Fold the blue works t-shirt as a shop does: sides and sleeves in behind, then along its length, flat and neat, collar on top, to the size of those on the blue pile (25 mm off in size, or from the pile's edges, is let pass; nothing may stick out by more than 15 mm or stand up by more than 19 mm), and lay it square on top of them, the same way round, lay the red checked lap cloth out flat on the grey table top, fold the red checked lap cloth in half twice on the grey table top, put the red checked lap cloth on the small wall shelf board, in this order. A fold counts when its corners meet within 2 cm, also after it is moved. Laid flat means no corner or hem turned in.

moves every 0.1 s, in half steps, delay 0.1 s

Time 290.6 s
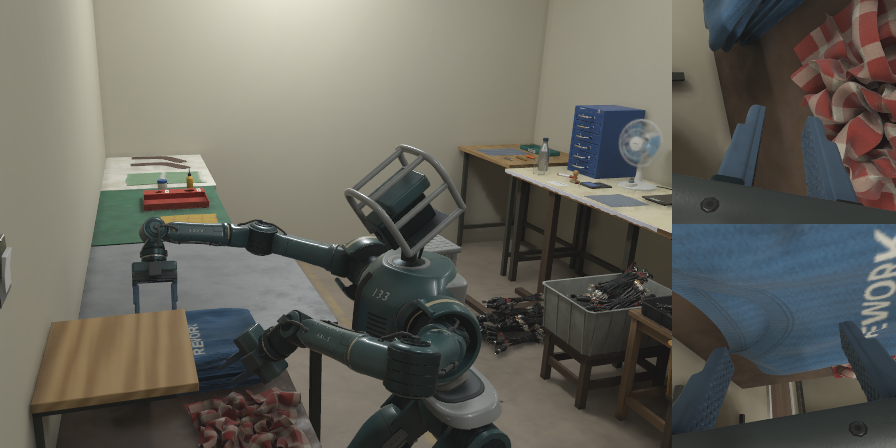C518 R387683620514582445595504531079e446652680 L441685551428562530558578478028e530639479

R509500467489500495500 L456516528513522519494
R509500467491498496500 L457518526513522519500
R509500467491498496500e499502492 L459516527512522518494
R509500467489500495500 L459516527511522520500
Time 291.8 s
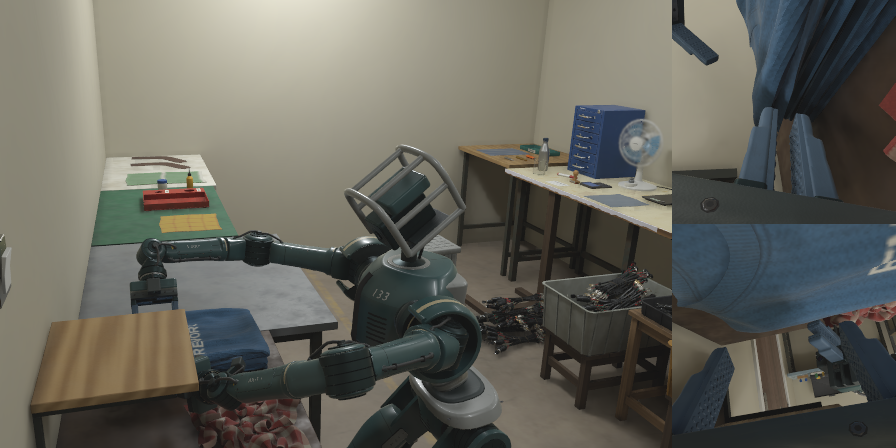C518 R394684596523565428595500531079e444658674 L409696564434528570519596479011e503647493

R509504470 L436508504
R507502480498500499500 L448506500
R505502486498500499500 L464504499
L481504499
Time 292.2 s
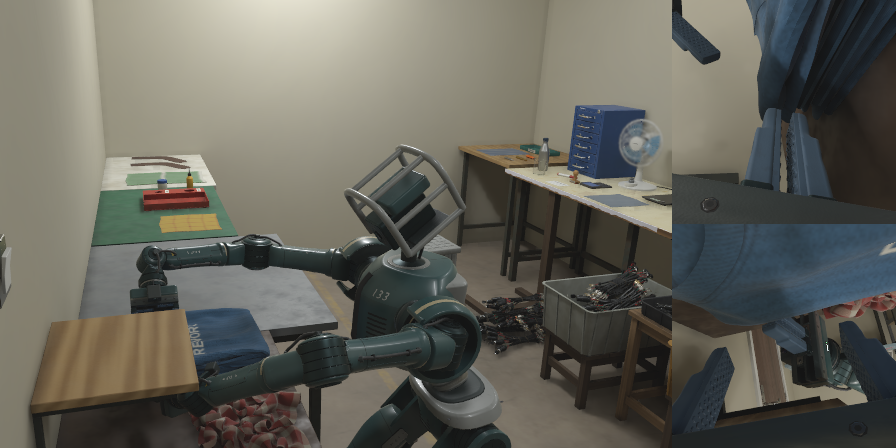C518 R396685589524563426595500531079e444660672 L396698565436526572518596480006e494649503

hold
hold
hold
hold
hold
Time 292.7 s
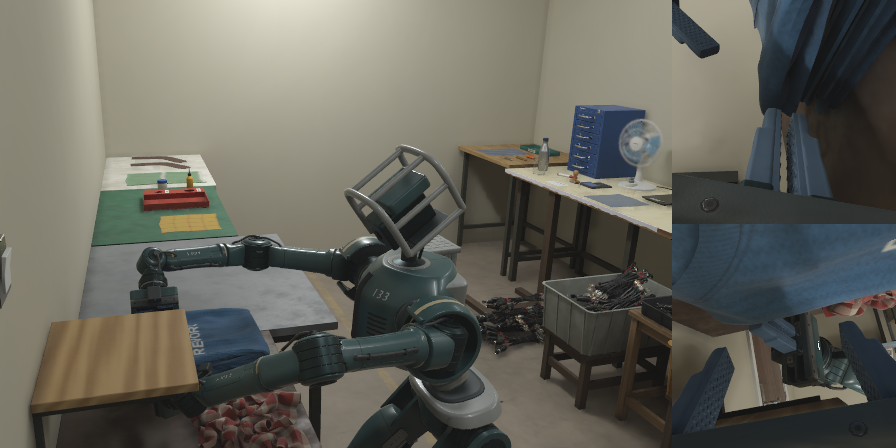C518 R396686588524562425595500531079e444660672 L393699564435526572518596480006e492650505

hold
hold
L500500500500500500505
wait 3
L500500500498500499512
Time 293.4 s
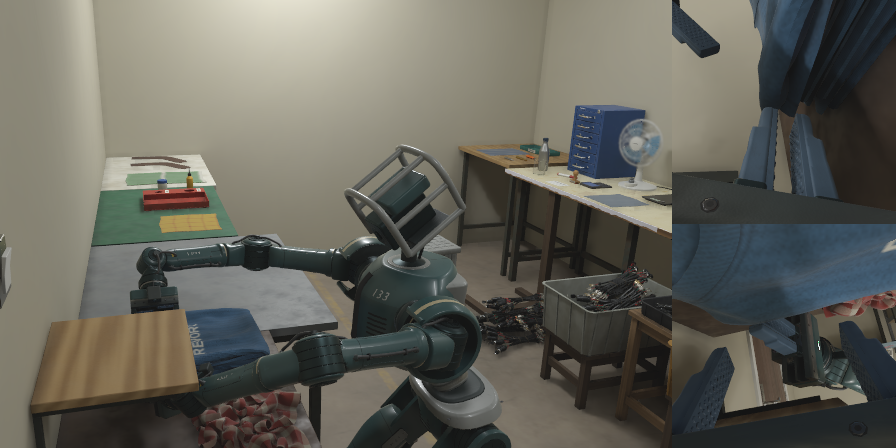C518 R396686588524562425595500531079e444660672 L393699564435526572518596480011e492650505

hold
hold
hold
L500500500500500500512
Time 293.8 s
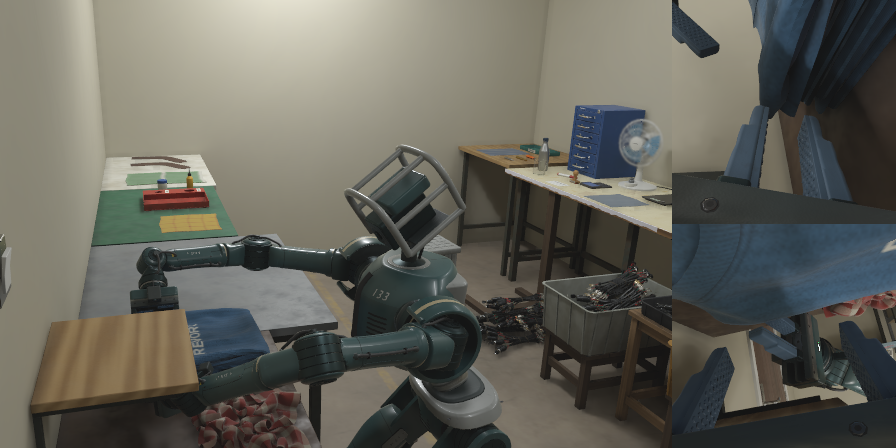C518 R396686589524562425595500531079e444660672 L393699564435527571518596480023e492649505

hold
hold
hold
L500500500500500500512
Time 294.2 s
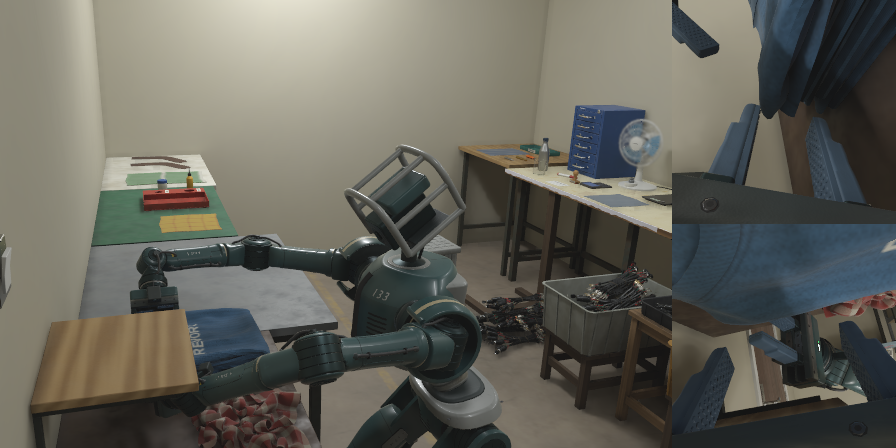C518 R396686588524562425595500531079e444660672 L393699564435527571518596480035e492649505

hold
hold
hold
L502500501500500500512
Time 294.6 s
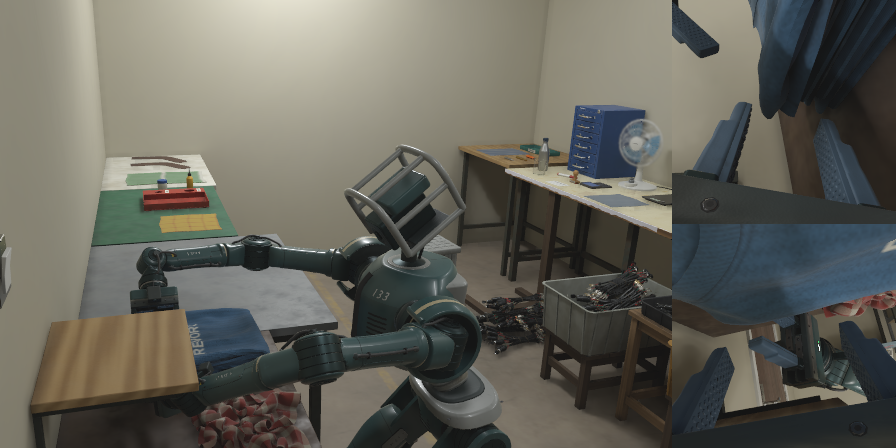C518 R396686588524562425595500531079e444660672 L393699564435527571518596480047e492649505

hold
hold
hold
L500500500500500500505
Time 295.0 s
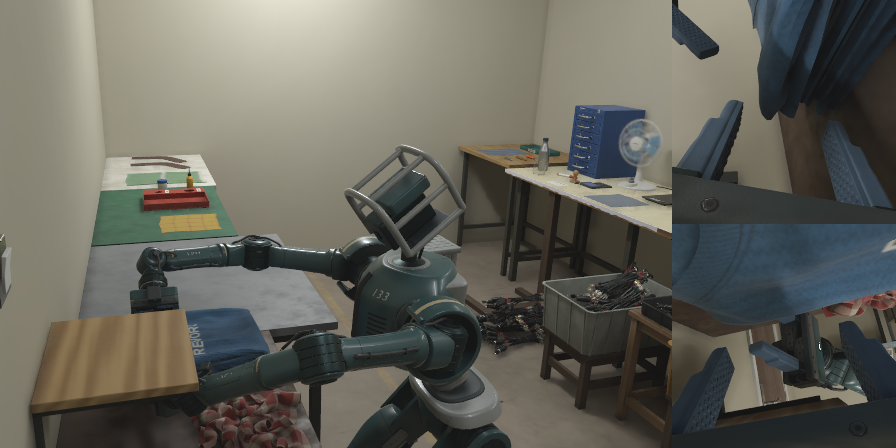C518 R396686588524562425595500531079e444660672 L393699565435527571518596480059e492649505

hold
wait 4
L500500500500500500495
hold
hold
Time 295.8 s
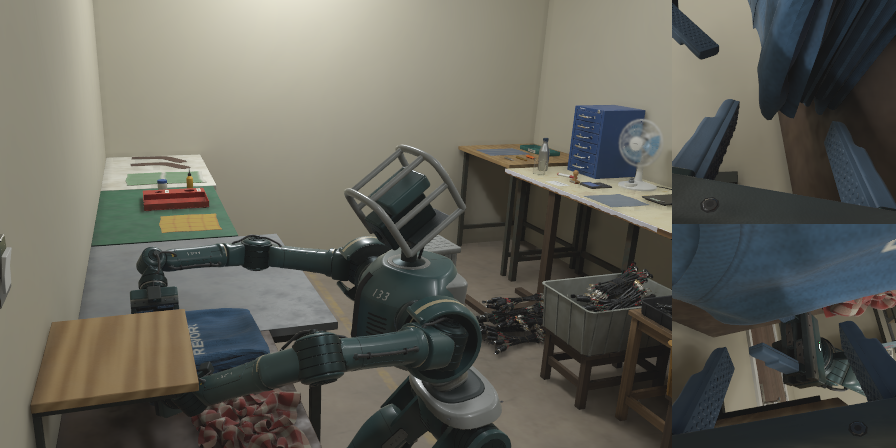C518 R396686588524562425595500531079e444660672 L393699565435527571518596480060e492649505

hold
L500498500500500500488
L499498502
L499498502500500500484
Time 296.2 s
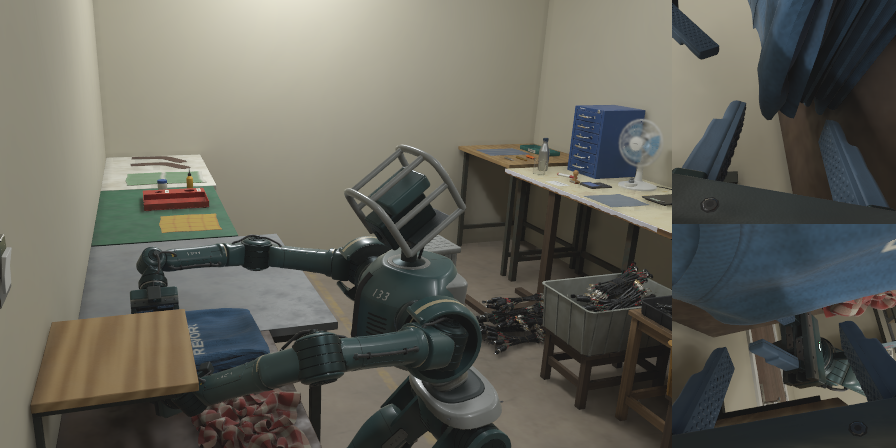C518 R396686588524562425595500531079e444660672 L393698565435527571518596480047e492649505

L499498502
L499498502500500500484
L499498502
L499498502503500500485
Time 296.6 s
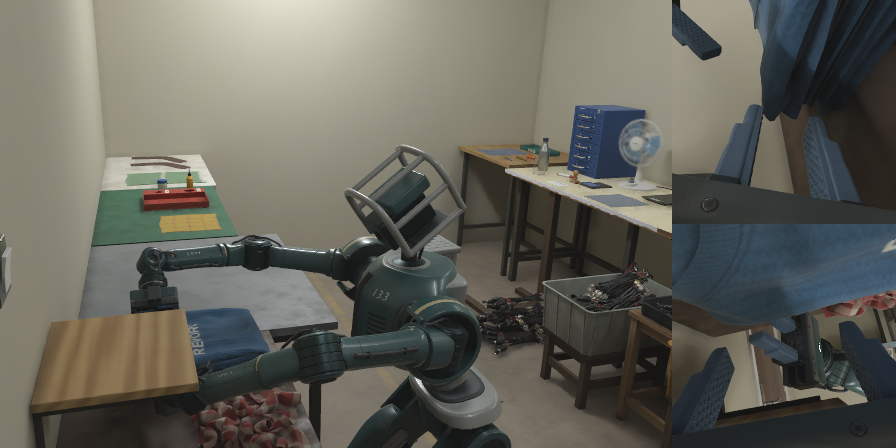C518 R396686588524562425595500531079e444660672 L393698565435527571518596480026e492649505

hold
L499500502500500500493
hold
hold
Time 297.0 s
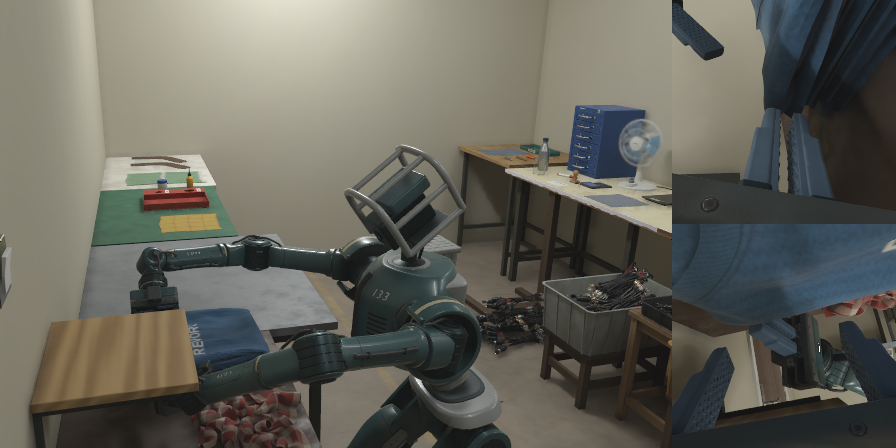C518 R396686588524562425595500531079e444660672 L393698565435527572518596481005e492649505

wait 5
L500500503
L499500504
L497500508
L496500509
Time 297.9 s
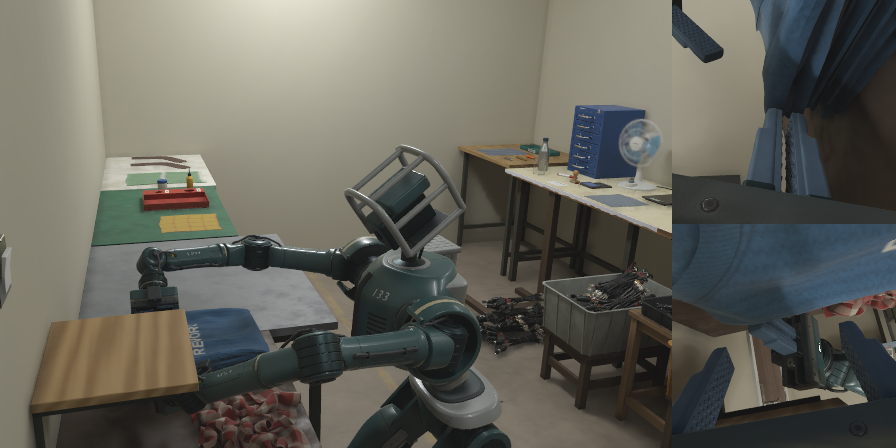C518 R396686588524562425595500531079e444660672 L393698566435527572518596480005e492649506

L497500510
L497500510
L497500510
L497500510
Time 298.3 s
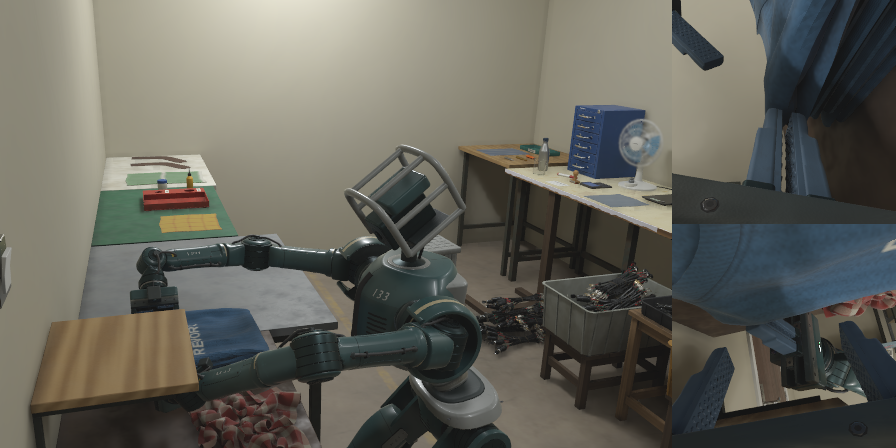C518 R396686588524562425595500531079e444660672 L392698568436527572518596480005e491649507

L496498509
L496498509
L496500512
L496500512
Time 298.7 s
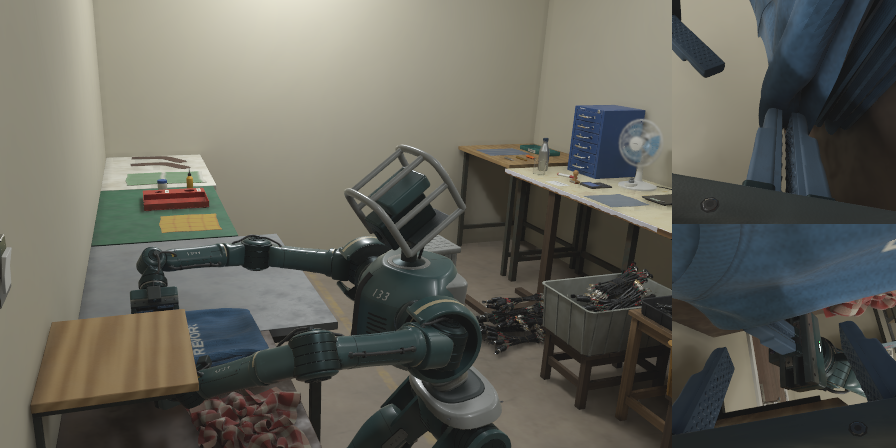C518 R396686588524562425595500531079e444660672 L391697570435527571518596480005e490650508

L497500510
L497500510
L496500512
L496500512
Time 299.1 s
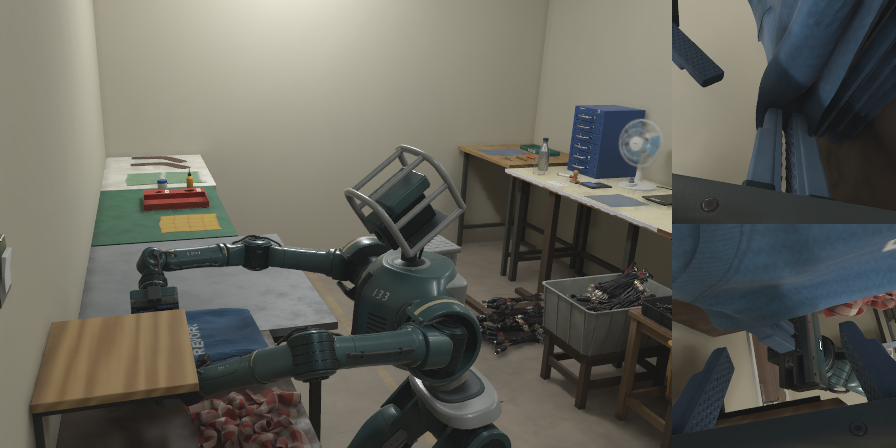C518 R396686588524562425595500531079e444660672 L391698573435527572518596480005e489650509

L497500510
L497500510
L497500510
L497500508
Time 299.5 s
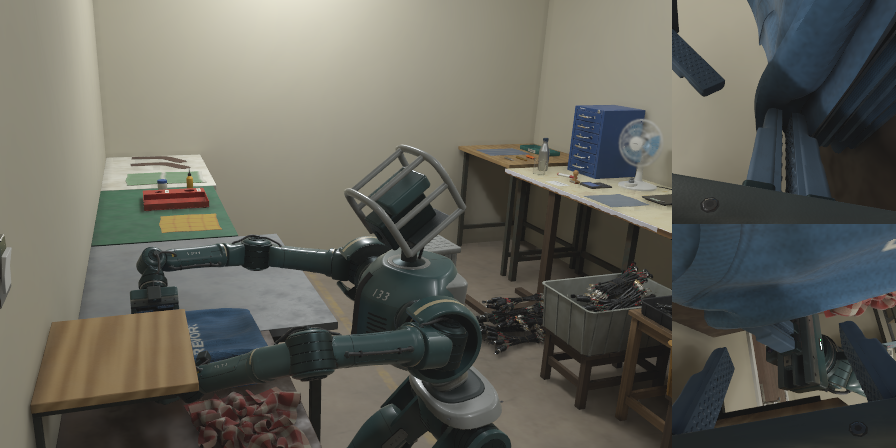C518 R396686588524562425595500531079e444660672 L390697575435527572518596480005e488650511

hold
hold
R500500500500500500495
R498502499
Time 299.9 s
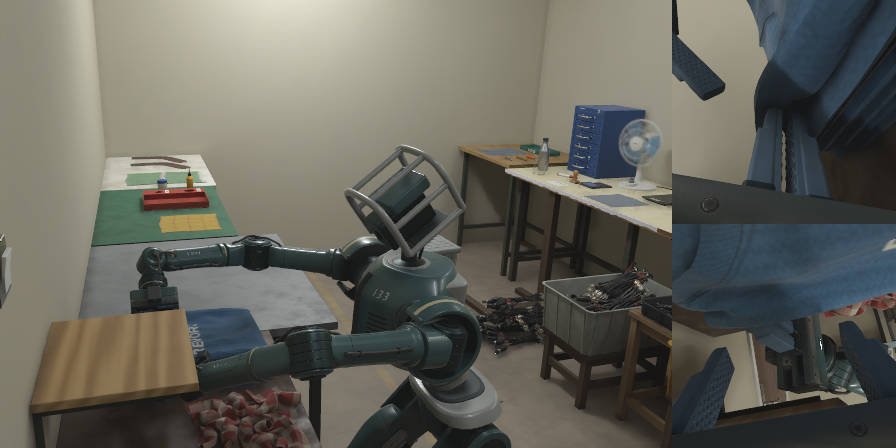C518 R396686588524562425595500531078e444660672 L390697576435527572518596480005e488651512

R496502492500500500490
R493504485
R493504483500500500488
R491506481
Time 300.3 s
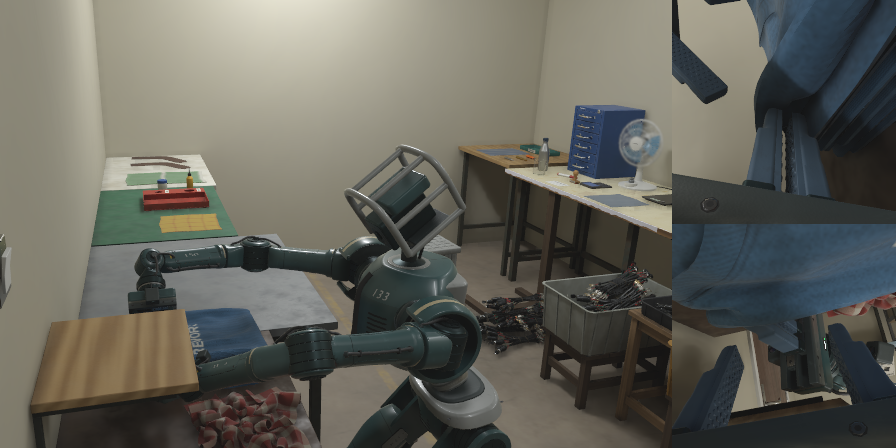C518 R395686586524562425595500531056e443660668 L390697576435527572518596480005e488651512

R491506481500500500487
R491506481
R491504481500500500493
R493502485
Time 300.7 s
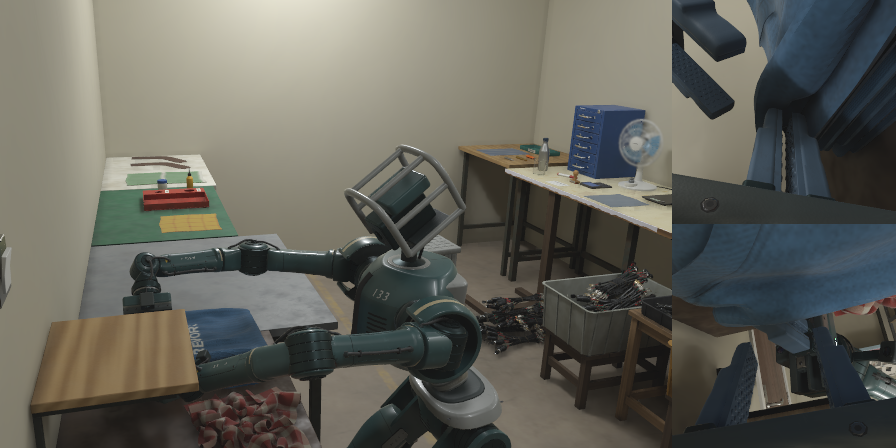C518 R393687582524562425595500531039e443660664 L390697576435527571518596480005e488651512

R494502491
hold
hold
R500500500
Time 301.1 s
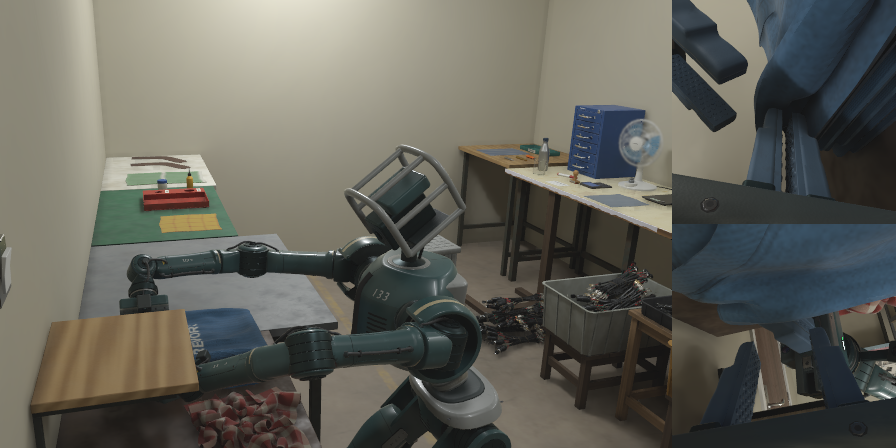C518 R392688581524562425595500531038e442660660 L390697576435527572518596480005e488651512

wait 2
R500502500
R500504500
R500506500
R500510500
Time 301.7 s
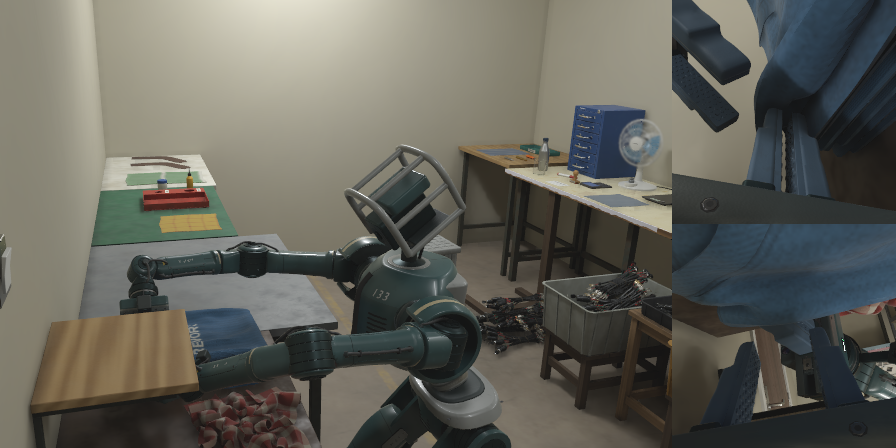C518 R392688580524562425595500531038e442661660 L390697576435527572518596480005e488651512

R500512500
R499512502
R499510502
R500512500
